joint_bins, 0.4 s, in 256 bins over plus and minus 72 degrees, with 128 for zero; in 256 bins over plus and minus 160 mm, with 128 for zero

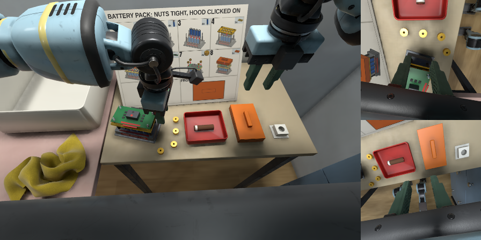R joints 119 45 -76 115 -82 103 70, 447 -193 1021, 1 1 -100, 0 -100 -1, 35. L joints 120 19 -97 104 -89 83 -18, 451 33 911, 1 0 -100, -98 21 -1, 34. Torso joints 407. Base. Head -3 58. Camera 182 -4 1298, 53 -3 -84, -5 -100 0

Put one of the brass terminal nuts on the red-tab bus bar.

128 128 128 128 128 128 128 82 119 119 123 120 120 122 136 79 128 128 128 128 128 128
